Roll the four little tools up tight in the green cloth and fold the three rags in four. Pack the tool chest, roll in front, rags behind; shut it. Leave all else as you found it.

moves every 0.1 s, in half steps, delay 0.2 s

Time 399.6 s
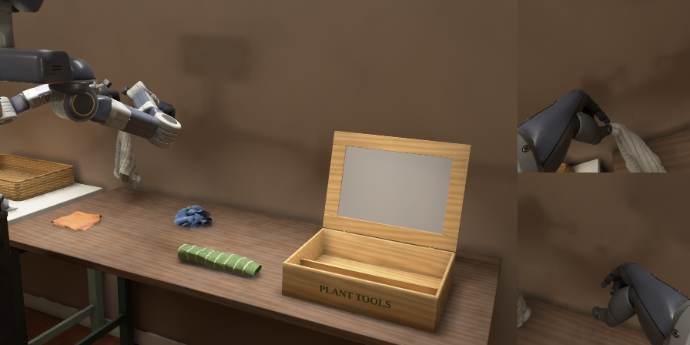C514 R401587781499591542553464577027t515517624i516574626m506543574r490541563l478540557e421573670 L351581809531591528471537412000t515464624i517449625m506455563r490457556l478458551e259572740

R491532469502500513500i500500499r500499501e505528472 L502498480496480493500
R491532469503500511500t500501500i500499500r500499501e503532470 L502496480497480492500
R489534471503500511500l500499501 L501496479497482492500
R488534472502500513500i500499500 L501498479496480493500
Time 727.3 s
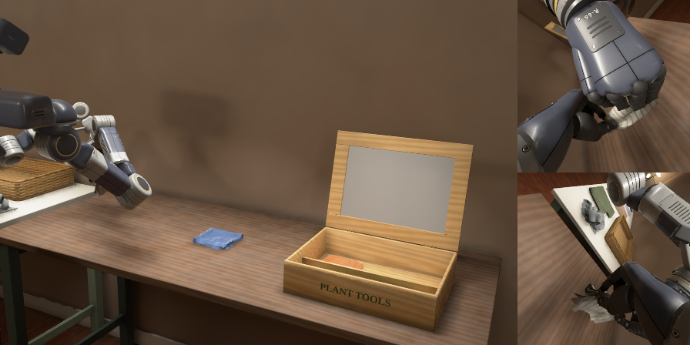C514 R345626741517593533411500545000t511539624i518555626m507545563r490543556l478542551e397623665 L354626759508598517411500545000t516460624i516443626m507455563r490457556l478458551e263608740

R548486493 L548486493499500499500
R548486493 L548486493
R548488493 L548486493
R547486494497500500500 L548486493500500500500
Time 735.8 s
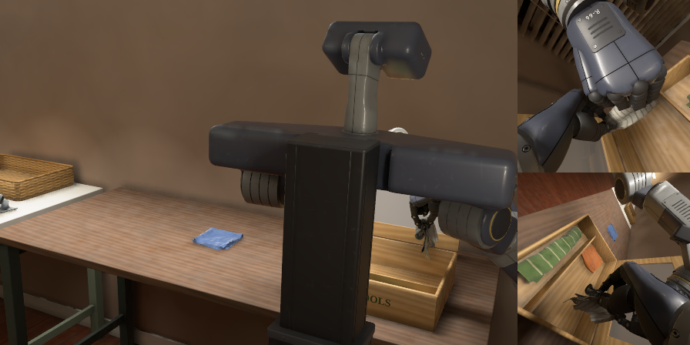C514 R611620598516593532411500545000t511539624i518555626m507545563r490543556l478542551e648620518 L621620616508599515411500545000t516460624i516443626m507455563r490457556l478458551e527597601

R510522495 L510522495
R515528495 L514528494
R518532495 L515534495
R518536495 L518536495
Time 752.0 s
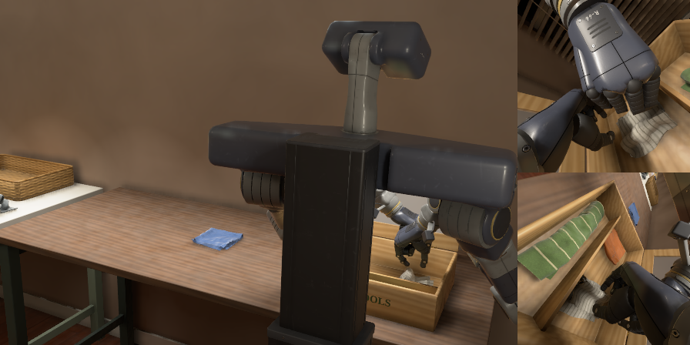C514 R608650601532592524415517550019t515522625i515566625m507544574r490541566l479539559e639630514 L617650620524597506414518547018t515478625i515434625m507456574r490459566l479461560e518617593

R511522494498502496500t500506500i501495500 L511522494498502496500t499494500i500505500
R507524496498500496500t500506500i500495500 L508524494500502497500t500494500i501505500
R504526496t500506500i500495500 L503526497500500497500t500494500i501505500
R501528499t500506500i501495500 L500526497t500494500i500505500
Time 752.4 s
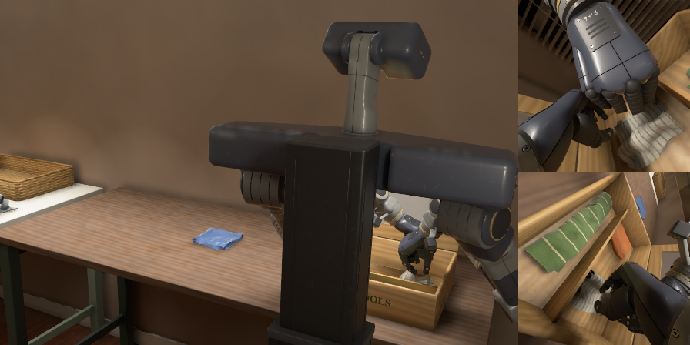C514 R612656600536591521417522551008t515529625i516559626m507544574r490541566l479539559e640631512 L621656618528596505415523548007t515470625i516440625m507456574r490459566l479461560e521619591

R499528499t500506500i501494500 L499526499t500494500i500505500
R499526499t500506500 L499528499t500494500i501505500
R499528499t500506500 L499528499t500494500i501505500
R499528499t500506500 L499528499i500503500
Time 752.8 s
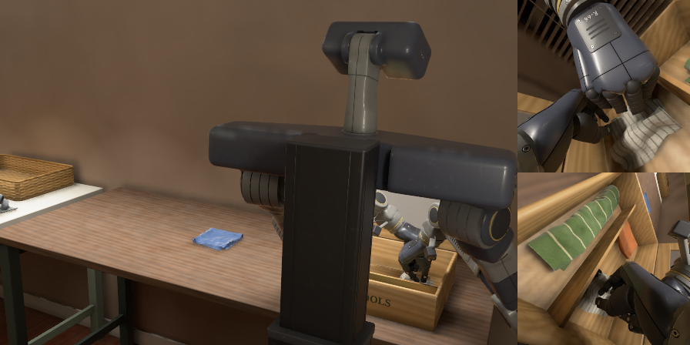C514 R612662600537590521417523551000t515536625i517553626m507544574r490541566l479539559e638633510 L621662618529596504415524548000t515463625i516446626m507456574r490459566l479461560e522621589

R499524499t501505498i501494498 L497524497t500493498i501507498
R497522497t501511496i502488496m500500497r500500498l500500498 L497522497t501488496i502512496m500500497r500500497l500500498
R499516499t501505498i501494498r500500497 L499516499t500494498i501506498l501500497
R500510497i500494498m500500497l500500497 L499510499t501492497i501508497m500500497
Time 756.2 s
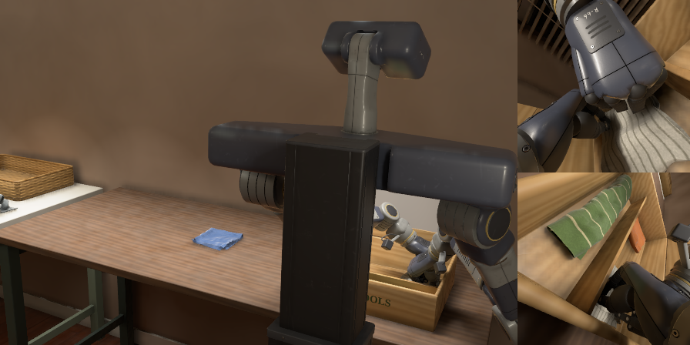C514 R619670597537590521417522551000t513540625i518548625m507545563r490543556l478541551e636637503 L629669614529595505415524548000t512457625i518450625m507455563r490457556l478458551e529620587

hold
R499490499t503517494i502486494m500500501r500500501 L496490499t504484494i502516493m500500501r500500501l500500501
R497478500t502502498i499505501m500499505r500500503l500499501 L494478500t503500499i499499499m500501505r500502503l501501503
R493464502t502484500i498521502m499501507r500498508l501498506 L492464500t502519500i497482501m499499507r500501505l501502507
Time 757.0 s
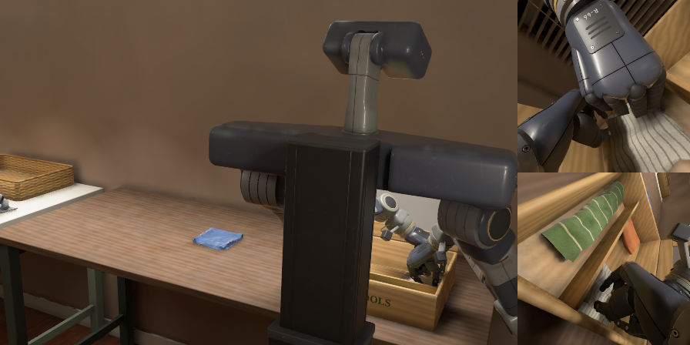C514 R618663597537590521417522551012t515528625i516564627m506545570r490541562l479539556e638635505 L628663614529596505415524548010t515471625i515436626m506455570r490459561l478460556e527620588

R475448509503496506500 L472450512504498507500r500500502
R472450509504496507500r500500502 L471450514503498508500i500499500r500500502l501500501e482476522
R472452509503498508500r500499501 L471452514503498508500r500500502e484472523
R471454511503498508500r500499501 L468454514503500506500
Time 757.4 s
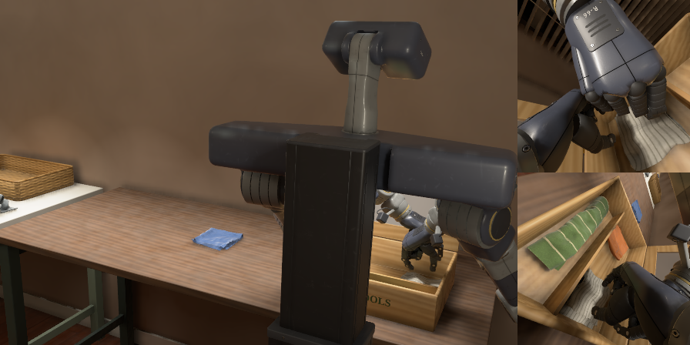C514 R612650599533592523415518550028t515517625i515576626m506544574r490541565l479539560e641630511 L623651618525597507414518547027t515483624i515424625m506457574r490459564l478460558e523617592

R466458512504496507500 L465458517503500506500l500500501
R459466514504496507500 L461464521502498507500
R457472517504498507500 L460468523503498508500
R455474518503498508500 L456472524
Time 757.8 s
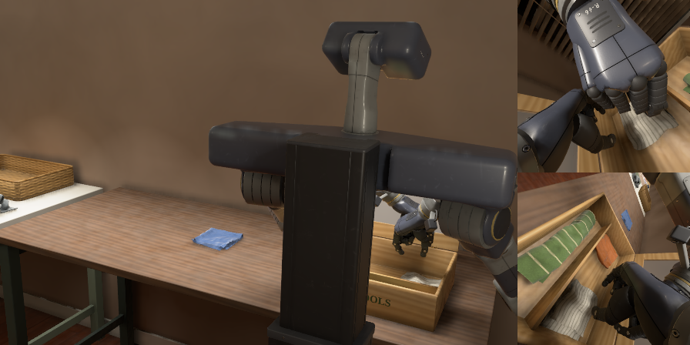C514 R605641603527593527413511548028t515517625i515577626m506544574r490540566l479539560e641627517 L615641622520598510413513547028t515483624i515424625m506457574r490459565l479461559e519612596

R454472520503496508500 L456472524503500506500
R454474520504496507500 L456474524504500507500
R455474518504496507500 L457474523504498507500
R461476515504496507500 L461476521503498506500
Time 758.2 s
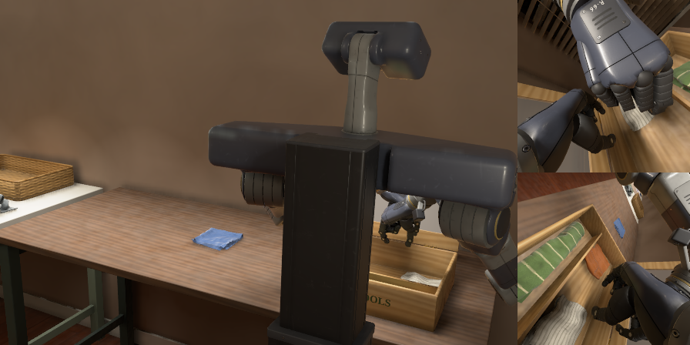C514 R597636607522593529412506547028t515517625i515577626m506544574r490540566l479539560e639624523 L607636627516598512412508546028t515483624i515424625m506457574r490459566l479461560e514609599

R465480514504498507500 L467478518502500504500
R473484511 L475484512502500504500
R483488506502498504500 L482488508e493486507
R492494500 L490494502500500503500e496488504
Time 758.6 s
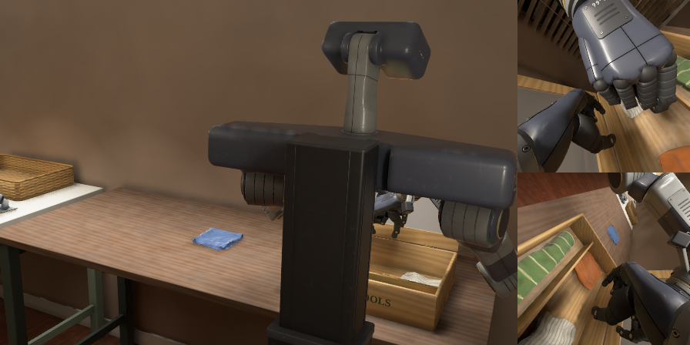C514 R588631611516593532411500545028t515517625i515577626m506544574r490540566l479539560e637622529 L599631632511598514411504546028t515483624i515424625m506457574r490459566l479461560e511606601

hold
hold
hold
hold
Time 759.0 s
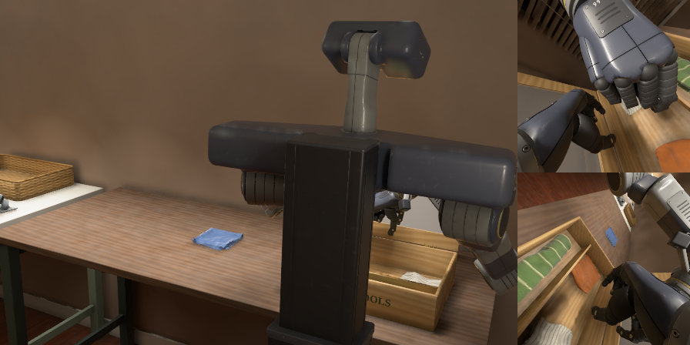C514 R585630612514593533410498544028t515517625i515577626m506544574r490540566l479539560e636621530 L596630634510598515411502546028t515483624i515424625m506457574r490459566l479461560e509604601

hold
L501498499
R501498499
hold
L500498497
hold
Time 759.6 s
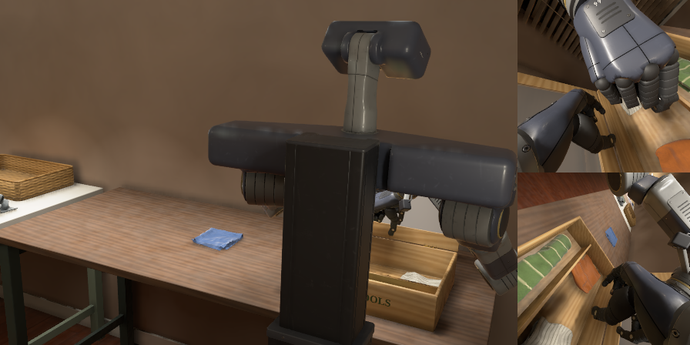C514 R586630612514593533410498544028t515517625i515577626m506544574r490540566l479539560e636621530 L597630634510598515411502546028t515483624i515424625m506457574r490459566l479461560e510604602

hold
R494506500t500506500i500494500 L493504499t500495500i500505500
R487514505 L487512499500500503500
R479522508500500503500t500502500i500497500 L480522501500498506500t500495500i500505500
R475526509t500506499i500494499l500500499 L476528502502498507500
R472530512499498504500t500502500i500498500l500499500 L475532504502500507500t500492499i501508499m500500499r500500499l500500499
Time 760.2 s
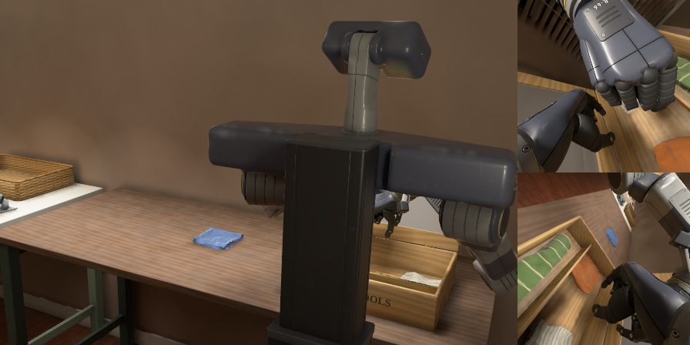C514 R585631613514593533410498544022t515521625i515572626m506544574r490540566l479539560e635622530 L595631634509599515411501546023t515480625i515427625m507457574r490459566l479461560e509605601

R469532512500498506500i500499500l501500500 L472532504502500507500t500498500i500503500m499500500r500501500l501500500
R469534512500498506500l500500501e489508503 L472534504502498507500t500493499i501508499m500500499r500500499l500500499
R469534512500498506500 L472534501500498508500t500503500i500497500m500500501r500500501l500500501
R471532514500498506500 L472534504500498508500r500500501
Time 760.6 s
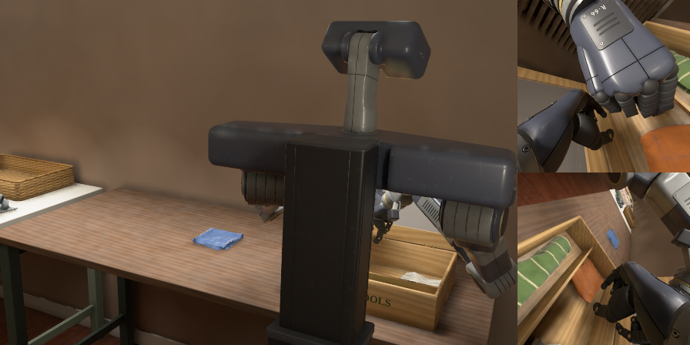C514 R578639616510594532410495543018t515524625i515570626m507544574r490540566l479539560e632624531 L589639635503599516411495545014t515474624i515433625m506457573r490460565l479461559e506608600

R471532511 L472534504502500507500
R473534511502500504500 L475536501502500507500
R475536509500500506500 L479536502502498507500e493506496
R483540506500498506500 L486538500502498507500e496504496
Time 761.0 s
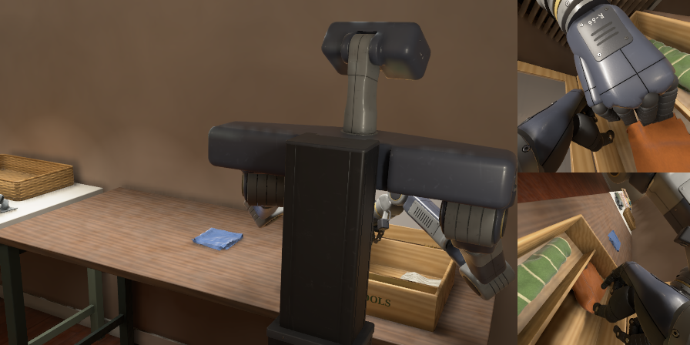C514 R572646619507594532410493542018t515524625i515570626m507544574r490540566l479539560e628625532 L583646636498599516411491544017t515476624i516431625m506457574r490460566l478461560e503611599

R489542503502498504500 L492540500e500508494
R494540500503498503500 L496540499502500504500
R499534499503500503500 L496534499502500504500
R499526499503500503500 L497524497503500503500
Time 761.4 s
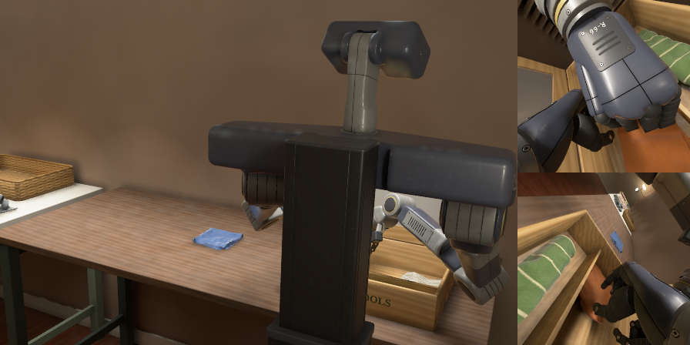C514 R567656621503595532410489541018t515524625i515570626m507544574r490540566l479539560e625628531 L580655637493598517411486543018t515477624i516430625m506457574r490460566l478461560e501613597

R500518500 L500516497501500501500
R500508497 L500508497
hold
hold
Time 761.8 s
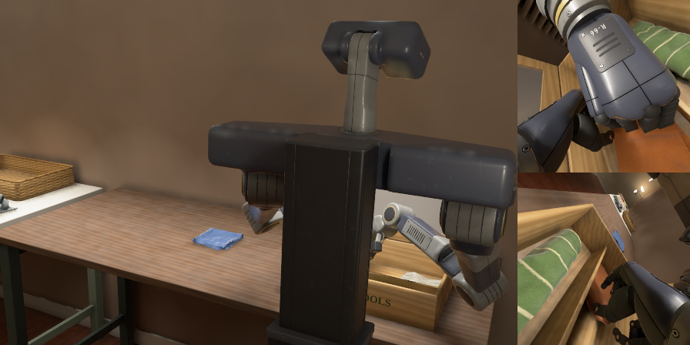C514 R567661622502594534410487541018t515524625i515570626m507544574r490540566l479539560e624630528 L579661637491598518411484543018t515477624i516430625m506457574r490460566l478461560e502615596

hold
R500504497 L501502499
R500508497500500503500 L501508499
R500514497500498503500 L500514497
R501518499 L500518497
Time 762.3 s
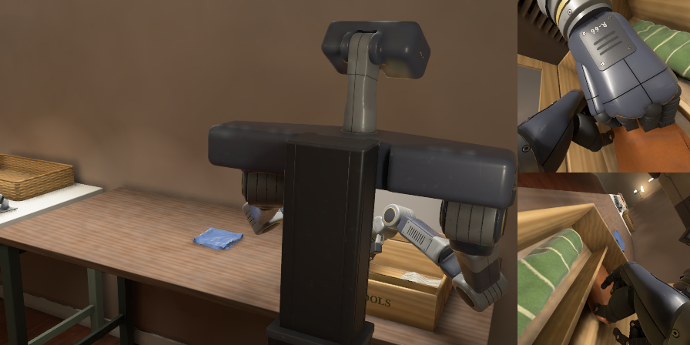C514 R567662622502594534410487541018t515524625i515570626m507544574r490540566l479539560e624631528 L579661638491598518411484543018t515477624i516430625m506457574r490460566l478461560e502615596

R501522499501500501500 L500522497
R500522497503500503500 L500522497500500497500
R500522497 L500520497
R501518499 L499518499
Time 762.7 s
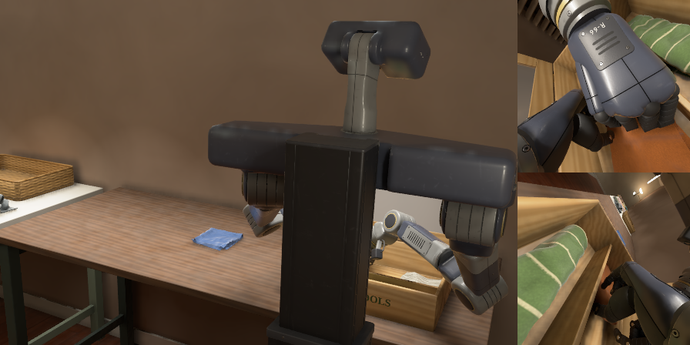C514 R567666622500594534410485540018t515524625i515570626m507544574r490540566l479539560e623632527 L579666638491598518411484543018t515477624i516430625m506457574r490460566l478461560e502616595

R500512497500498503500 L499514499
R500508497 L500508497
R500510497500500500500
Li499499501
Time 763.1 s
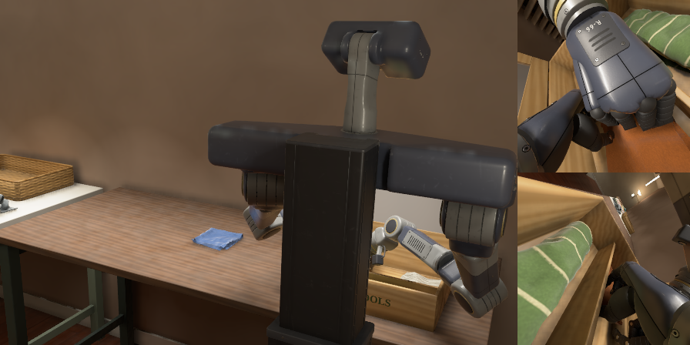C514 R567669622498594535410483539018t515524625i515570626m507544574r490540566l479539560e622633526 L579669638492598518411485543018t515477624i516431625m506457574r490460566l478461560e503618594

Rt501499500
Li499498501
hold
Li500497500
R500508500500500503500t501504500i500494500 Lt500496500i500504500
R499508499502498504500 L499504501502500504500
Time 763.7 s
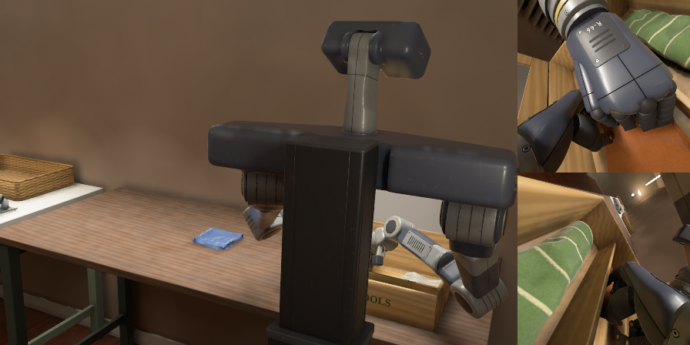C514 R567669622499594535410484540018t514524624i515570626m507544574r490540566l479539560e622633526 L579669637493598518411486543017t515477624i515432625m506457574r490460566l478461560e503618594

R497508500503498506500t501504500i500494500 L497504500503498508500t500496500
R494508500502498507500t501504500i500494500 L496504502503498508500t500496500i501505500
R494508500502496507500t502504500i501494500 L496504502503500508500
R494508500502496507500i501494500 L494504500503500508500t500497500i501505500
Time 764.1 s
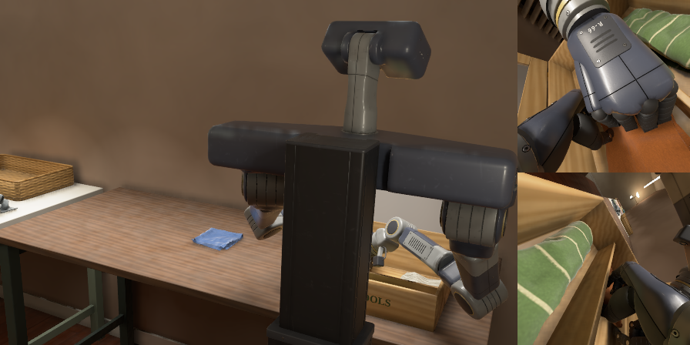C514 R567669622496593537410481539013t513527624i515564626m507544574r490540566l479539560e622634525 L579669637490598519411483542012t515473624i515434625m506457574r490460566l478461560e503618594

R494508500503498506500t503504501i501494500 L494504500503498508500t500497500i500504500
R493508499504498507500i500494500 L496504499504498507500t500497500i500504500
R493508499503498508500t502504500i500494499 L496504499504500507500t499496500i500504500
R493508499502496507500t503506500i501493499 L497504500503500508500t499496500i500504500
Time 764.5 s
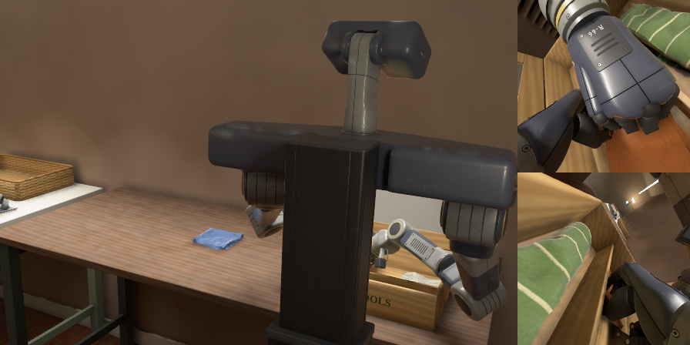C514 R566669623492592538410477537006t513530624i516558626m507544574r490540566l479539560e622634524 L579670638485597521412478541006t515470624i516440625m506457574r490460566l478461560e504617595

R493508499502496507500t503507500i501494499 L497504500503498508500t500496500i501504500
R494508500502498507500t503506500i501495499 L494502500503498508500t500496500i500504500
R494508497500498506500t502506500i500496499 L494502500t500495500i500504500
R494508497500498503500t502502499i500498499 Lt500495500i500504500
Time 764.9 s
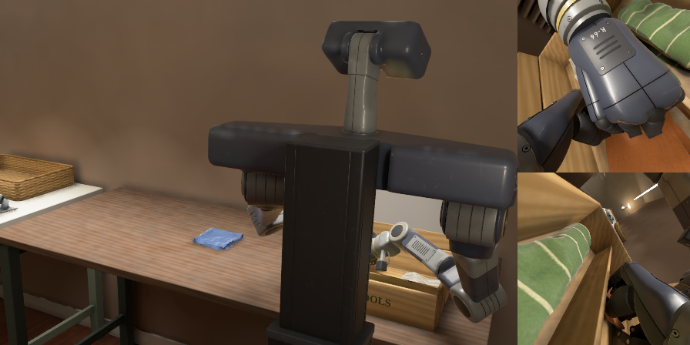C514 R565669623487591540410472535000t512534624i517552626m506544574r490540566l479539560e621635523 L579670638481595523413473541001t515466624i516445625m506457574r490460566l478461560e505616596

Rt503509497i501492497m500500499r500500499l500500499 L497502500501500501500t500494500i501505499
Rt504515495i503485494m500500497r500500497l501500497 Lt500497499i501506498
Rt505519493i504481492 Lt501490497i502508497r500500499l501500499
Ri503481492m500500497r500500497l501501497 Lt501483495i502514495m500500497r500500497l501500497
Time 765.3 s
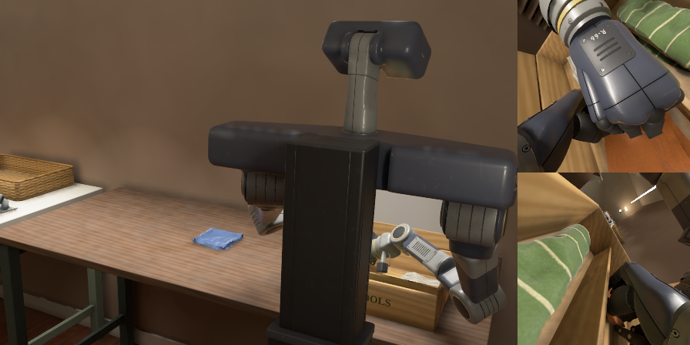C514 R565669623484590541411469534000t512537624i517551625m506544574r490540566l478539560e621635523 L578670638478595524413470540000t515465626i516447626m506457574r490460566l478461560e505616596

Rm500500497r500500497l501500497 Lt502477492i503520492
Rm500500497r500500497 Lt502478492m500500497r500500497l501500497
Rm500500497r500500497l500500498 Lm500500497r500500497l500500497
Rt505519493m500500497r500500497l500500498 Lm500500497r500500497
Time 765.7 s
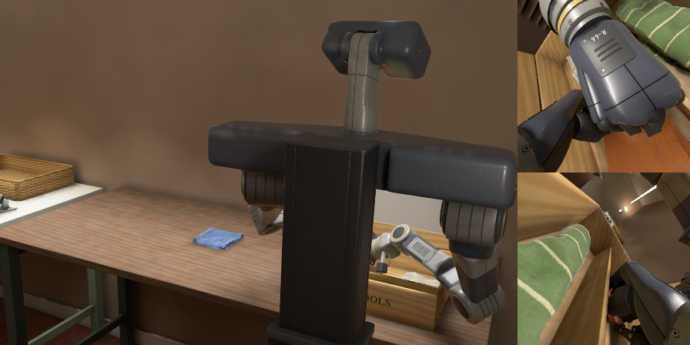C514 R565670623484590541411469534000t511538624i517550625m507544570r490540562l479540556e621635523 L578670638478594525413470540000t515464626i517448626m506457572r490460564l479461558e505616596

Rm500500497l500500498 Lm500500497r500500497l500500498
Rm500500497r500501498l500501498 Lm500500497r500500497l500499498
Rm500500497 Lm500500497l500499498
R500504497t505517494i503485493m500500499 Lm500500497r500499498l500499498
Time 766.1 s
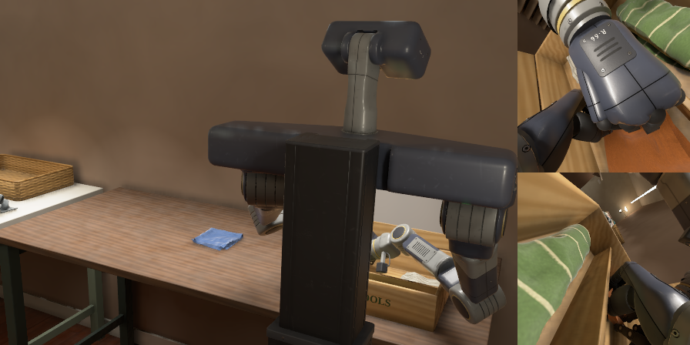C514 R565670623484590541411469534000t511538624i517550625m507544566r491540559l479539553e621635523 L578670638478594525413469540000t516465626i518449626m506456568r490460560l479460555e505616596

R500500497499500499500t504504498i500499499m500500503r500499502l500500502 Lm500500497l500499498
R500496497497500497500t504488500i499517501m500499507r500499506l500499504 Lm500499498r499499499
R501488499497502497500t503481501i498523501m500498508l500499507 Lm500499498r499499499l500499499
R501484499496502496500t503481501i499523500m500500506 Lm500499499
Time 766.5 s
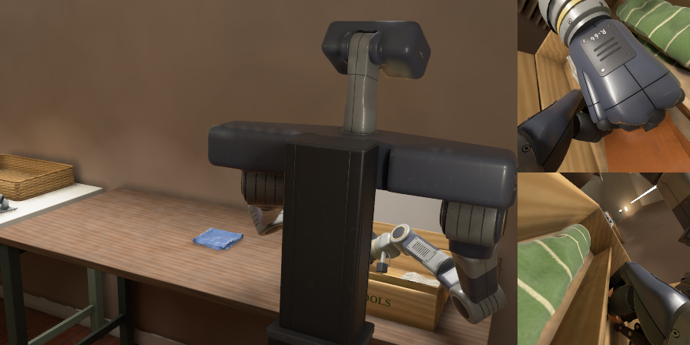C514 R565670623484590541411469534000t511538624i517551625m507544565r491540558l479540553e621635523 L578670638478594525413470540000t516465626i518449626m506456565r491459558l478459552e505616596

R503482497497502494500t501488500i499512499m500501504r500500502 Lr500499499
R504482498497502494500t501497500m500501502r500500502 Lr500499499
R507486498497502494500t499500500i499500500 Lr500498499
R508488494497502494500i500499500
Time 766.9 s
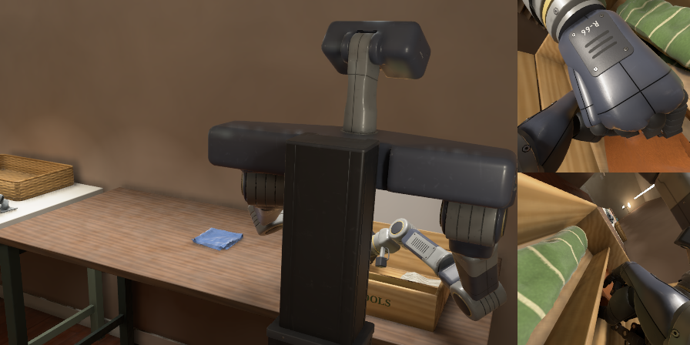C514 R565667623488591539411473536025t515519625i515574625m507543573r491540564l479539559e622634524 L578670638478594525413470540000t516465626i518449626m506455563r490458557l478458551e505616596

R511492491497502494500r499501501
R512494493497502494500t500501500e513492504
R512496493497502494500
R511498494
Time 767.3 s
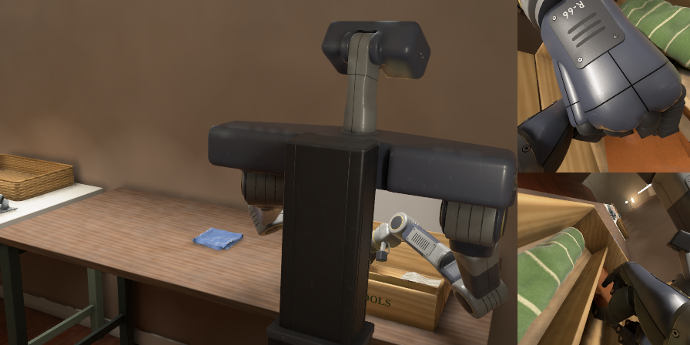C514 R567665622492593536410478538025t515519625i515574625m507543574r490540565l479539560e623633525 L578670638478594525413470540000t516465626i518449626m506455563r490457556l478458551e505616596

R508498494497500497500
hold
hold
hold
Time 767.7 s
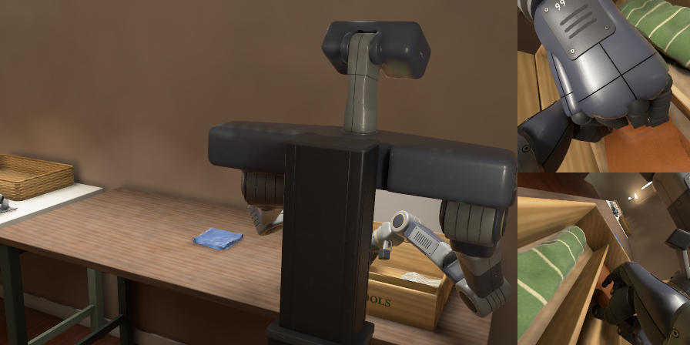C514 R570664621495594534410481539024t515520625i515574625m507543574r490540566l478539560e625632525 L578670638478594525413469540000t516465626i518449626m506455563r490457556l478458551e505616596

R500504497
R500508497
R501512499
R501514499
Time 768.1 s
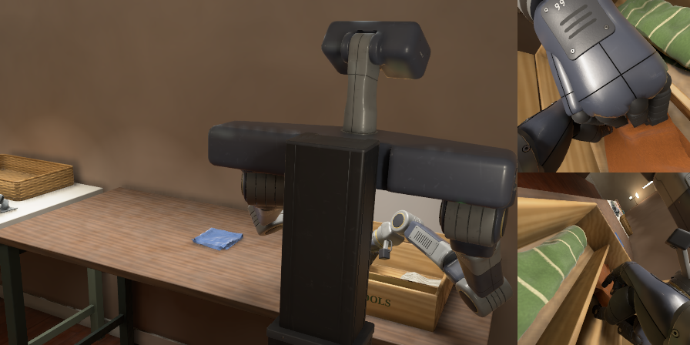C514 R570665621496594534410482539024t515520625i515574625m507543574r490540566l478539560e625632525 L578670638478594525413469540000t516465626i518449626m506455563r490457556l478458551e505616596

R500516497
R499516499
R499512499
R500506497
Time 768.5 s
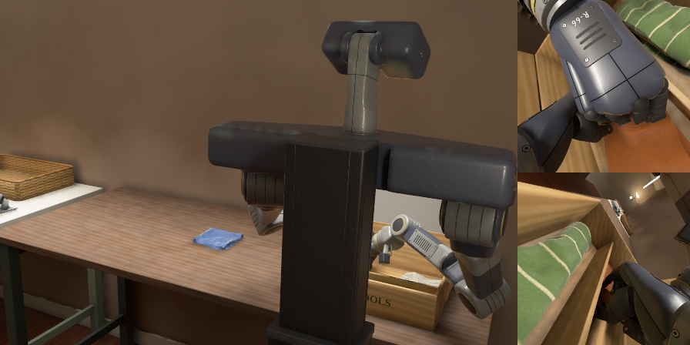C514 R570668621496594534410482539024t515520625i515574625m507543574r490540566l478539560e624633524 L578670638478594525413469540000t516465626i518449626m506455563r490457556l478458551e505616596

R500508497
hold
hold
R497506500t501505500i500496500
R493506502
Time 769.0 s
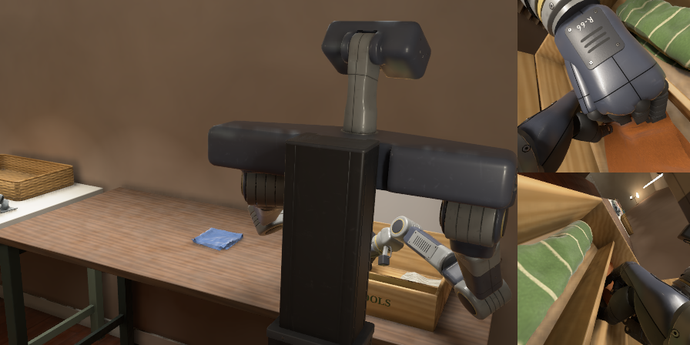C514 R570669621496594534410482539024t514520624i515574625m507543574r490540566l478539560e624633524 L578670638478594525413469540000t516465626i518449626m506455563r490457556l478458551e505616596

R492506503501500501500i500496500
R490506502t502504500i500496500
R490506502500500503500t502504500i500496500
R490506502t502504500i500496500
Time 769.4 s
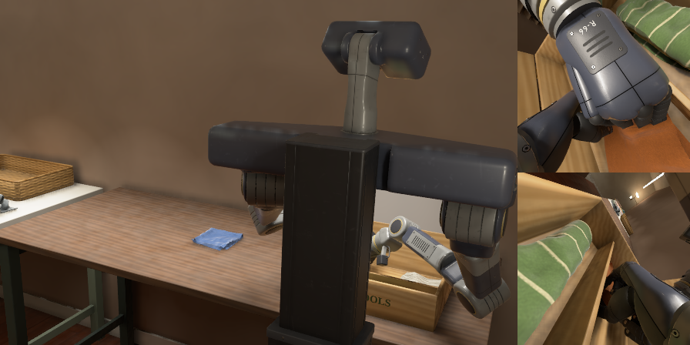C514 R569669622496594535410481539019t513523624i515570625m507543574r490540566l478539560e624633525 L578670638478594525413469540000t516465626i518449626m506455563r490457556l478458551e505616596

R490506502t502505500i500496500
R489506500500498503500t502505500i500496500
R489506500t502505500i500496500
R490506502t502505500i500495500
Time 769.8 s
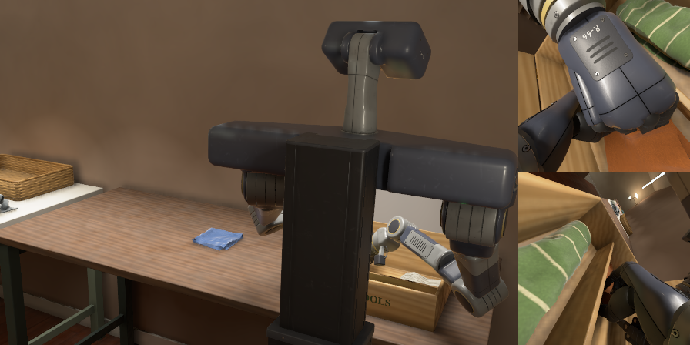C514 R567669623495594535410481539013t513527624i515565625m507543574r490540566l478539560e623633526 L578670638478594525413469540000t516465626i518449626m506455563r490457556l478458551e505616596

R490506502501500501500i500495500
R490506502t502504500i500495500
R489506500t502504500i500495500
R492504500500498503500t503504500i501495500
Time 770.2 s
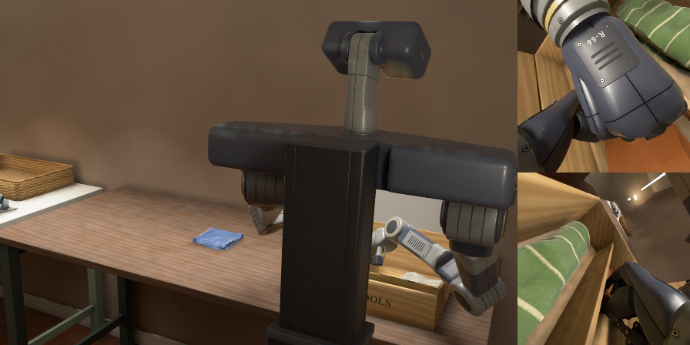C514 R565669623494593536410479538005t513532624i516560625m507543574r490540566l478539560e622633527 L578670638478594525413469540000t516465626i518449626m506455563r490457556l478458551e505616596

R494504500t503504500i501495500
Rt503504501i501495500
R497504497t502504500i501495499
Rt502505500i501494498
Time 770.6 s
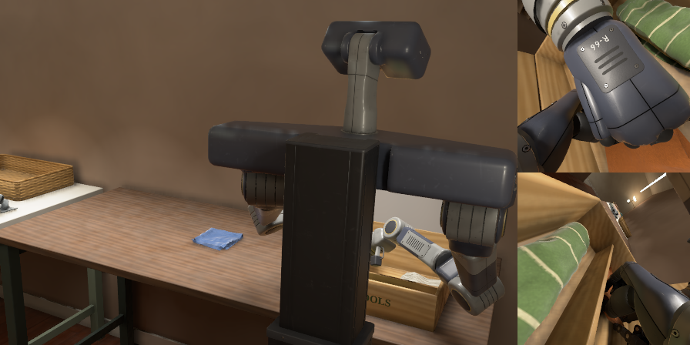C514 R564670624493593536410478538000t513536624i517554626m507543574r490540566l478539560e621632527 L578670638478594525413469540000t516465626i518449626m506455563r490457556l478458551e505616596

Rt502506500
Rt502507500i500496499
Rt502504499i500499500
Rt503510497i501492498m500500499r500500499l500500499
